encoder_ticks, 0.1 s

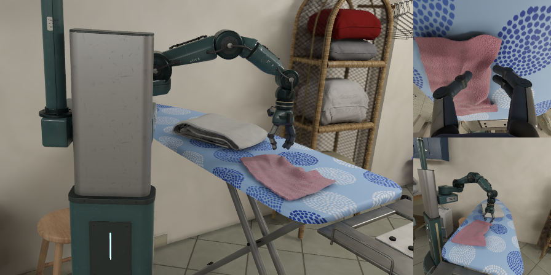R joints 42 45 61 63 -5 56 -18, 173 -523 963, -7 0 -100, 40 -92 -2, 33, tips 0 -24 122, 10 24 123, -10 24 123. Torso joints 788. Camera -1167 -163 1385, 95 -8 -29, -6 -100 6
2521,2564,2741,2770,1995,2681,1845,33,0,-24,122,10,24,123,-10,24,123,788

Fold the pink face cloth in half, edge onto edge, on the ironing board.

2596,2515,2801,2700,2024,2716,1835,36,0,-26,123,10,25,123,-10,24,124,788
